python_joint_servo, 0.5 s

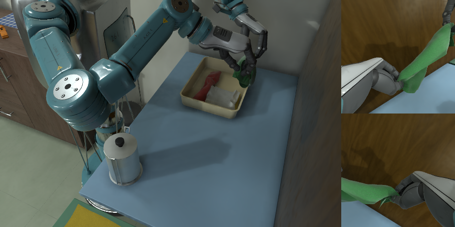R joints 84 51 -65 121 43 -81 78, 543 -189 1198, 34 19 -92, 93 -18 31, 0, tips 17 42 123, 22 57 125, 5 57 125. L joints 80 30 -72 96 53 -54 61, 578 16 1114, 8 -43 -90, -95 23 -19, 0, tips 16 -45 122, 21 -56 125, 5 -53 124. Torso joints 377. Base. Camera 519 -775 1582, -19 69 -70, 97 26 0
right.servo_j([1.474, 0.889, -1.133, 2.111, 0.746, -1.420, 1.365])
right.gripper.move(0.000)
right.move_thumb(0.017, 0.042, 0.123)
right.move_index(0.022, 0.057, 0.125)
right.move_middle(0.005, 0.057, 0.125)
left.servo_j([1.394, 0.521, -1.264, 1.669, 0.921, -0.945, 1.067])
left.gripper.move(0.000)
left.move_thumb(0.016, -0.045, 0.122)
left.move_index(0.021, -0.056, 0.125)
left.move_middle(0.005, -0.053, 0.124)
torso.move(0.377)
base.move(0.000, 0.000, 0.000)

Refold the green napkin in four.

right.servo_j([1.481, 0.848, -1.112, 2.161, 0.719, -1.394, 1.494])
right.move_thumb(0.018, 0.064, 0.112)
right.move_index(0.020, 0.040, 0.118)
right.move_middle(0.005, 0.049, 0.121)
left.servo_j([1.281, 0.608, -1.246, 1.667, 1.070, -0.738, 1.007])
left.move_thumb(0.018, -0.065, 0.112)
left.move_index(0.020, -0.039, 0.118)
left.move_middle(0.005, -0.047, 0.121)
